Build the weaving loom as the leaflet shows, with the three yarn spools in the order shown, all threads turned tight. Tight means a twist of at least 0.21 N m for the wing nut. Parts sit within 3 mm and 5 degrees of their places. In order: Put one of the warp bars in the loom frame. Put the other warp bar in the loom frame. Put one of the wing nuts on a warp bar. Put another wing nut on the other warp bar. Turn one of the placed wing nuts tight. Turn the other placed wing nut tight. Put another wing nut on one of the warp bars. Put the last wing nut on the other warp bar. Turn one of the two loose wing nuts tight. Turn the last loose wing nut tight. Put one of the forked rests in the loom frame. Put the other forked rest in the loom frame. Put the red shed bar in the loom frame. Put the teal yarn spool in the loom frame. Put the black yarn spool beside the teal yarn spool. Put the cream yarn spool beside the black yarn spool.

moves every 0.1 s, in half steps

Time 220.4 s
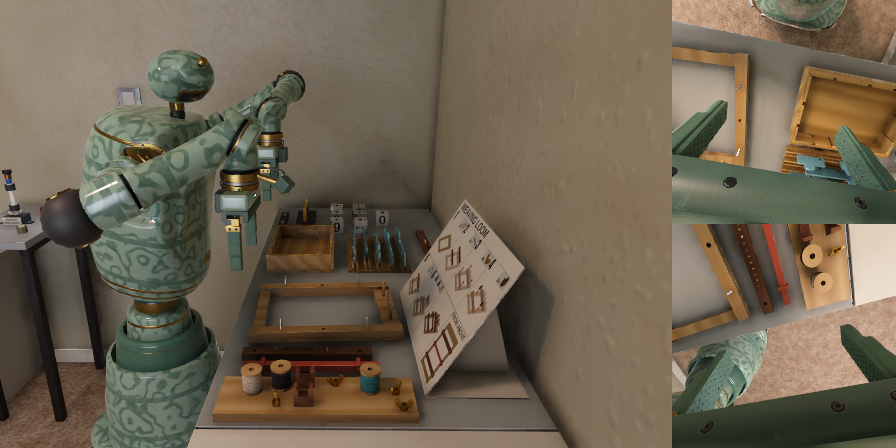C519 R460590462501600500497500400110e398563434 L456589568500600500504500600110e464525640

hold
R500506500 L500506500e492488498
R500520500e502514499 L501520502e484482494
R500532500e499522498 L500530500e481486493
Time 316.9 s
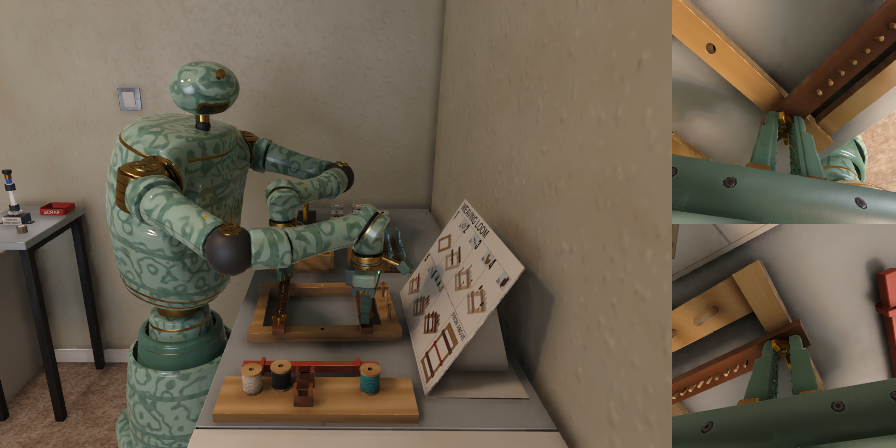C519 R518640492501600500471500404013e453586459 L467640544501600500412500453013e501589608

R497500499500604500528e501490497 L499500498501604502528
R497500499500522500500 L499500498500522500500
R498500501500432500500 L499500498499434498500
R498498501500386500500 L500498500499388498500
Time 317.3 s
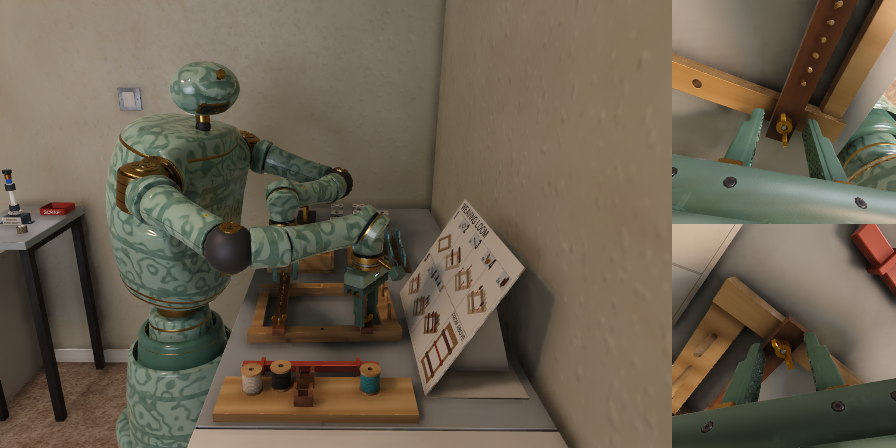C519 R518641492501600500454500411041e453586459 L467640544501600500404501471041e501591608

R498498501500378500500 L498498501498378501500
R500498500500378500500 L498498501498378501500e506464498
R500500500500378500500 L498498501500378500500
R498498501500380500500 L498498501500378500500
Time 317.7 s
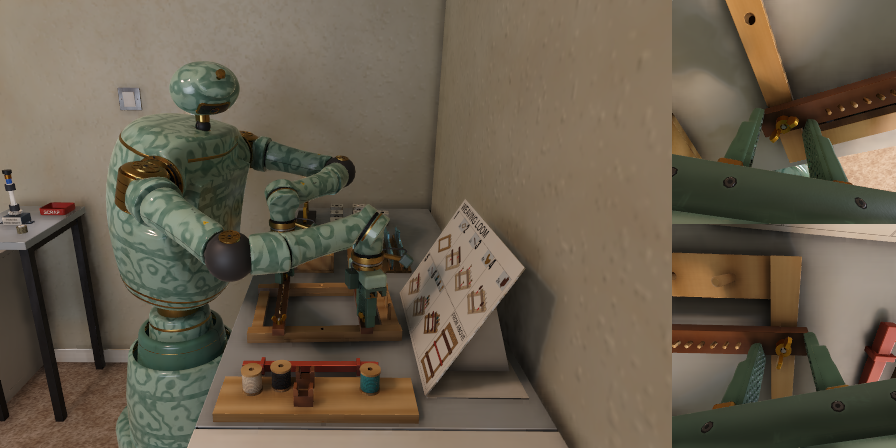C519 R518641492500600500541500409041e453590460 L467640544500600500464500407041e502582607

R498498501500380500500 L500498500500380500500
R501498502499378498500 L500498500500380500500e501464494
R501498502499378498500 L500498500500378500500
R498498501500378500500 L498498501499378498500
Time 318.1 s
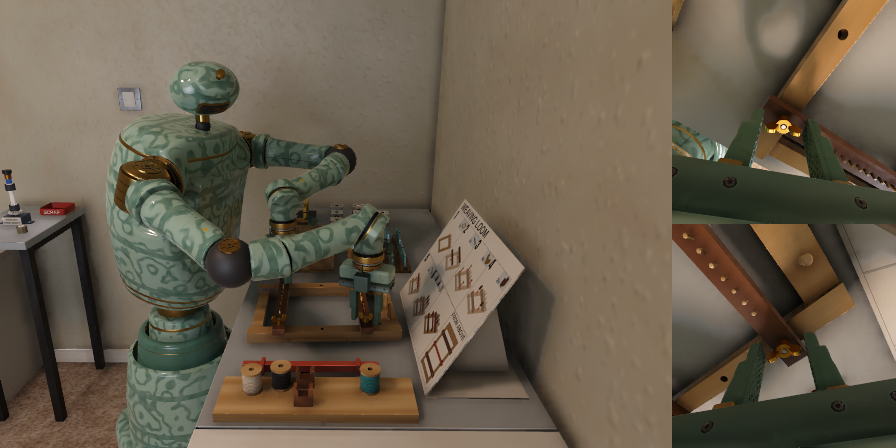C519 R518640492500600500597500475041e453594461 L467640544500600500550500414041e503573606

R500498500500380500500 L498498501499380498500
R500500500499378498500 L498498501500378500500e497464492
R500498500499386498500 L500500500500386500500
R498500501500428500500 L500500500500428500500
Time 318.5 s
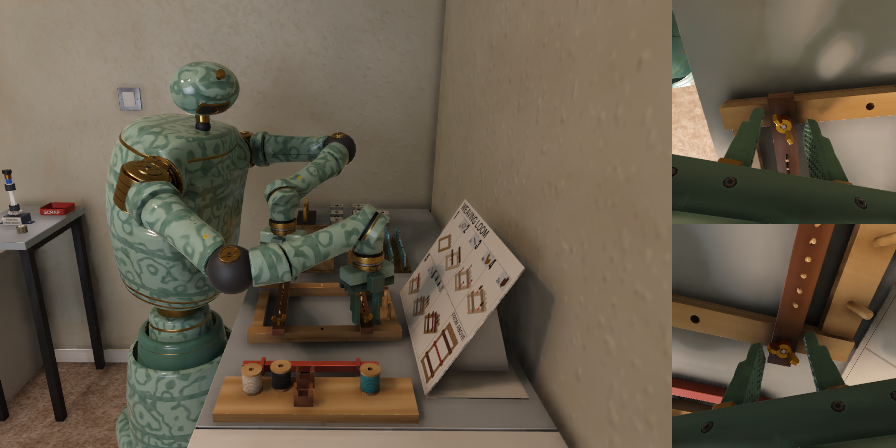C519 R518641492500600500581499558041e453598463 L467640544501600500598499483041e502565604

R498498501500472500500
L498498501500496500500
hold
hold
hold
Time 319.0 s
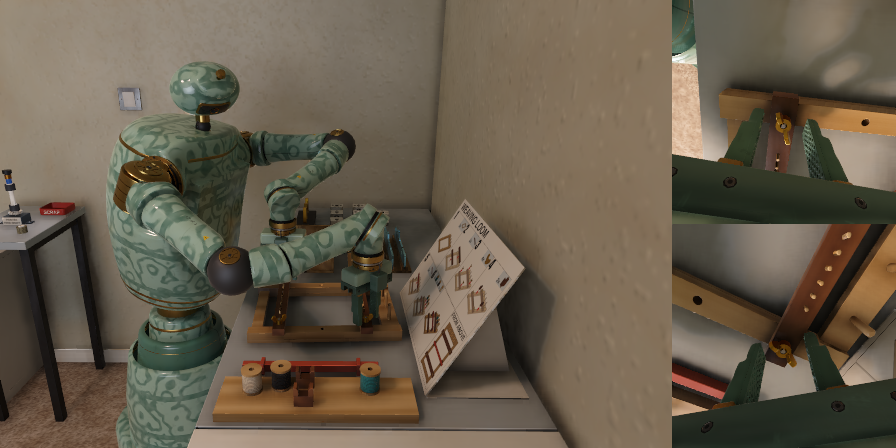C519 R518640492500600500574500568041e453598463 L467640544501600500600499495041e502564604

hold
hold
R499498498
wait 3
R498500501500550500460e500498500 L500500500500550500460
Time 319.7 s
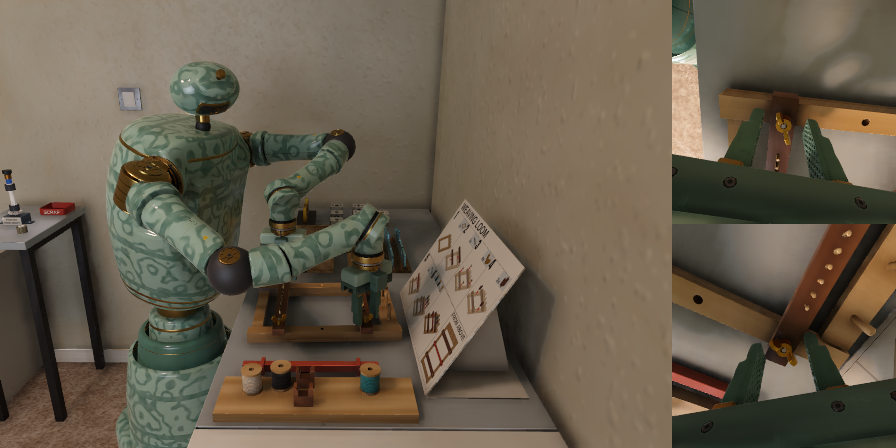C519 R518640492500600500574500568041e452598463 L467640544501600500600499495041e502564604

R498500501500600500500 L498500501500600500500
R498498501500620500500 L498500501501620502500
R497498499500620500500 L498500501501620502500
R497498499500622500500 L498500501501622502500e501546509
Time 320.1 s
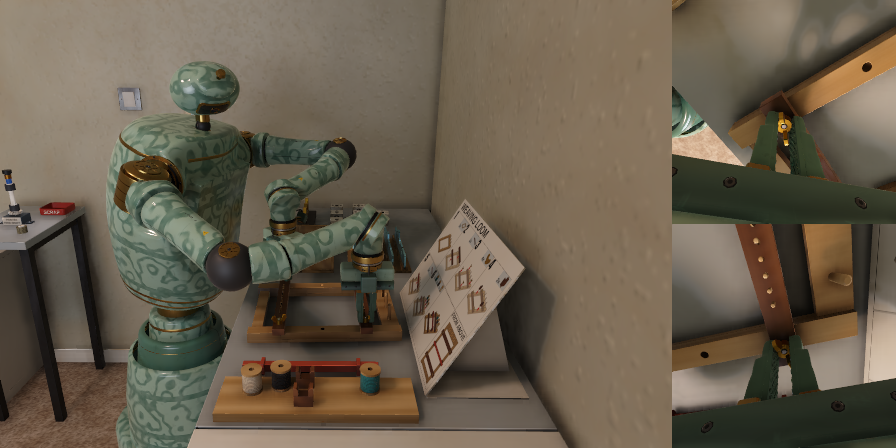C519 R518640492501600500600499495013e452595461 L467640544500600500566500425013e503571606

R497498499500624500500 L498500501500624500500
R497500499500622500500 L497500499500622500500
R497500499501620502500 L497500499501620502500e498542504
R497500499501620502500 L497500499501620502500
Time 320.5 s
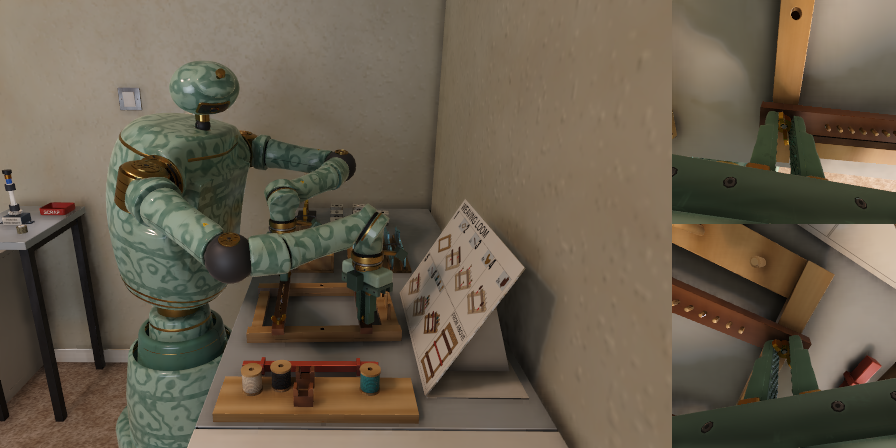C519 R518640492501600500558500418013e453590460 L467640544501600500482500402013e502580607

R498500501501622502500 L498500501501622502500
R497500502501622502500e501486497 L497500499501622502500e492542503
R497500502501622502500 L497500499503622501500
R497500502501622502500 L497500499501622502500
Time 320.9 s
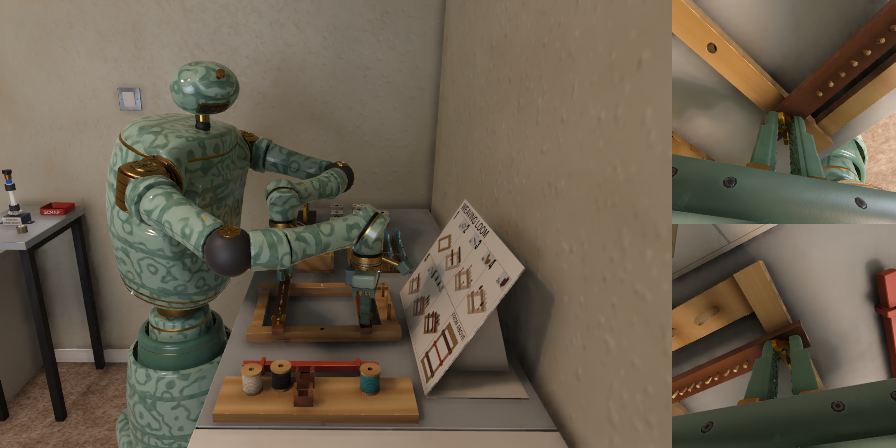C519 R518640492501600500472500404013e453586459 L467640544501600500412501453013e501589608

R497500502501606502528 L499500498501606502528e491540501
R497500502501522502500 L499500498500522500500
R498500501500432500500 L498500501500432500500
R500496500500386500500 L498498501499386498500
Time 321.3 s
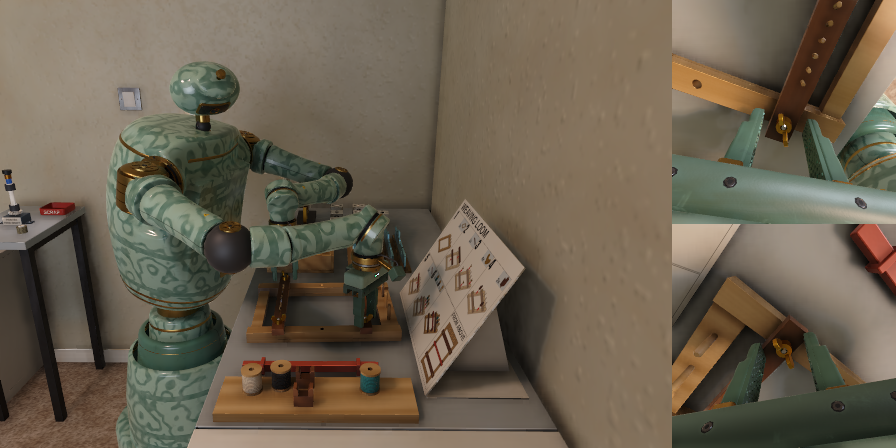C519 R518641492500600500454500411041e453585459 L467640544501600500404501471041e501591608

R498498501500378500500 L498498501499376498500e507462500
R498498501500378500500 L500498500499378498500
R498500501500378500500 L500500500498378501500
R500498500500378500500 L498500501498378501500
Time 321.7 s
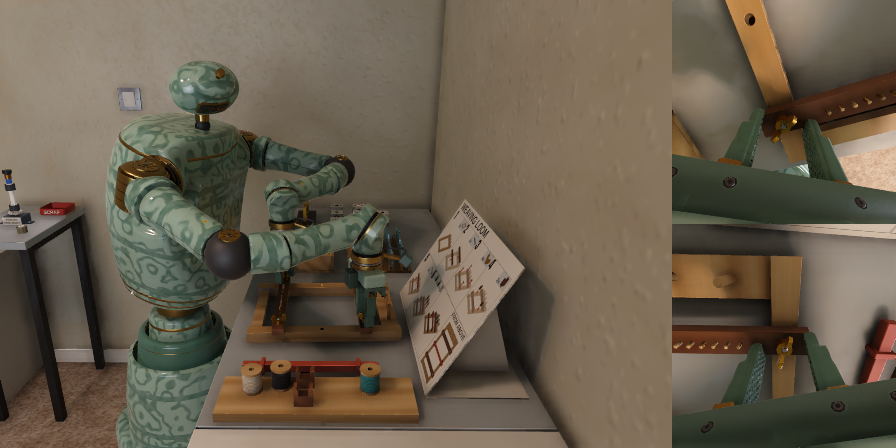C519 R518640492500600500540500408041e453589460 L467640544501600500463501407041e502582607

R501498502500376500500 L500498500500378500500
R501498502500376500500 L500496500499378498500e503462493
R500498500500378500500 L498498501499378498500
R500498500499378498500 L498498501500378500500
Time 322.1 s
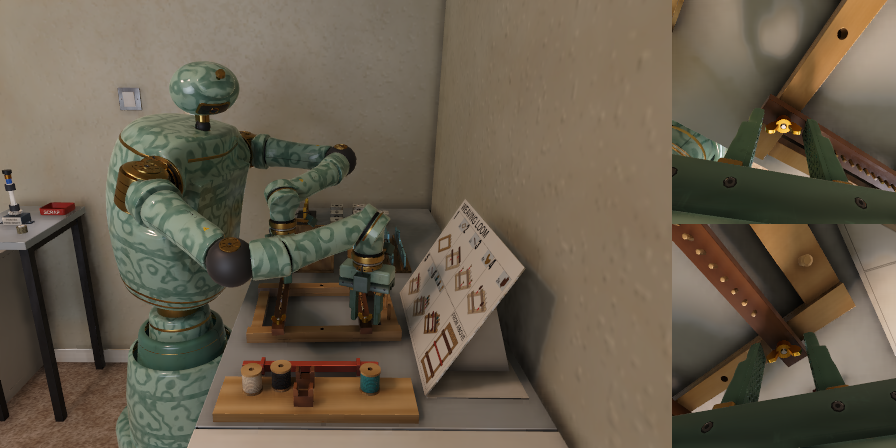C519 R518640492500600500597500475041e453593461 L467640544501600500550500413041e503574606

R498498501501378497500 L500498500500378500500
R498498501500378500500e498526511 L500498500499378498500
R498500501500396500460 L500498500499396498460
R498500501500478500500 L498498501498478501500
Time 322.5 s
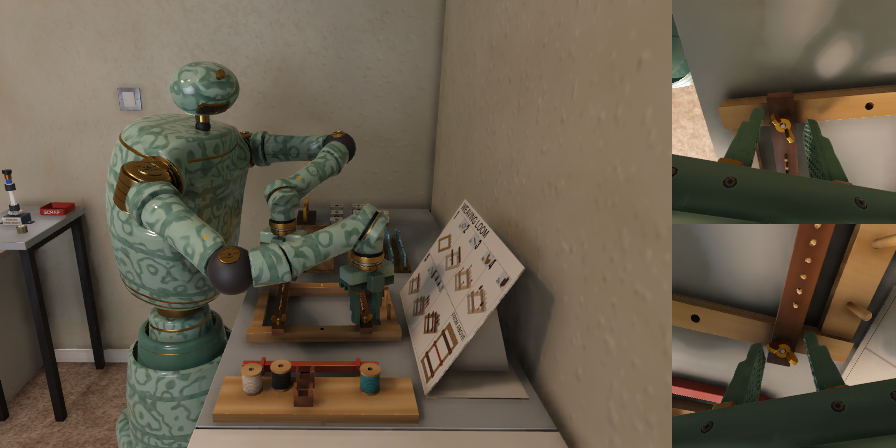C519 R518640492500600500582500557041e452598463 L467640544501600500598499481039e502564604

R500498500500570500500 L497500499501570502500e505532511
R500498500500612500500 L498500501501612502500
R500498500500622500500 L498500501501622502500
R497500499498622501500 L498500501501622502500
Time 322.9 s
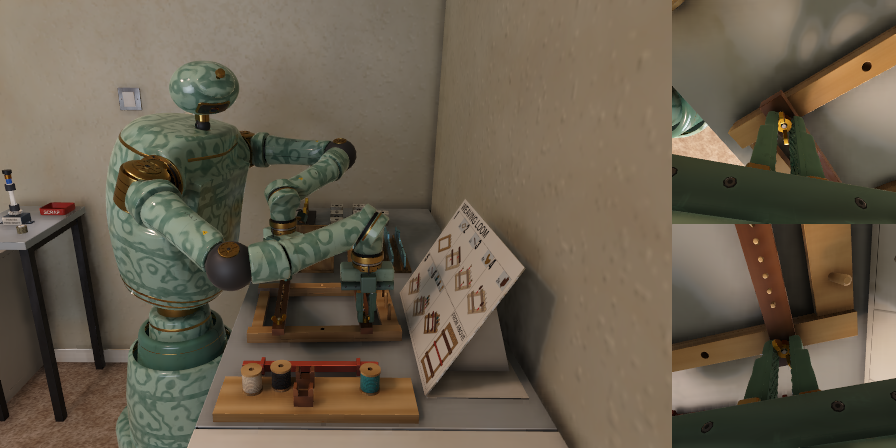C519 R518640492500600500600500494013e452595462 L467640544500600500566500424013e503571606

R497500499498622501500 L498500501501622502500e501544509
R497500499500622500500 L498500501501622502500
R497500499501620502500 L497500499500620500500
R497500499501620502500e502486496 L497502499500620500500e497542502
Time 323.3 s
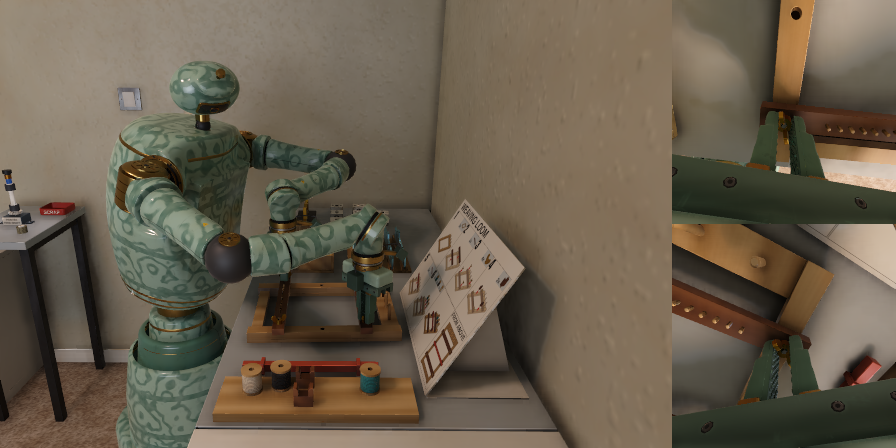C519 R518640492501600500557500418013e453590460 L467640544500600500482500402013e502580607

R496500501501620502500 L497502499501622502500
R496500501501624502500 L497502499501624502500e492546503
R496500501501622502500 L497502499501620502500
R497500502501620502500 L497502499500620500500
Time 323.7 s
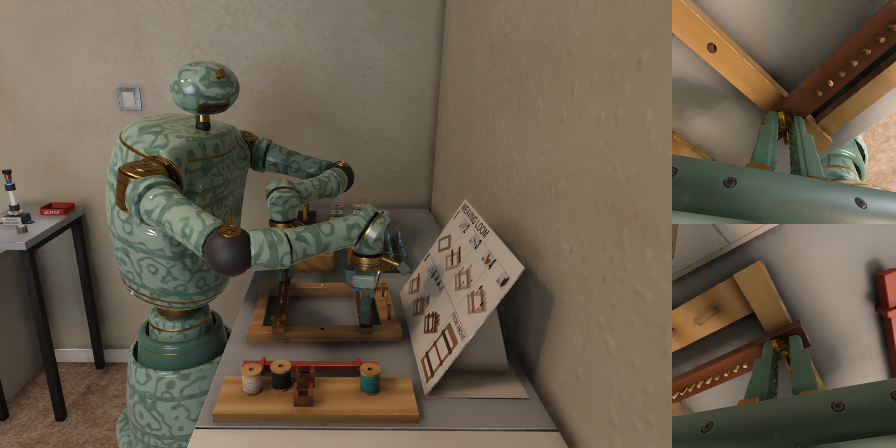C519 R518640492501600500482500402013e453586459 L467640544501600501417501444013e501588608

R497500502501604502528 L497502499500604500528e489540502
R497500502501522502500 L497502499500520500500
R497500502500432500500 L497500499500432500500
R498498501500386500500 L500498500499388498500
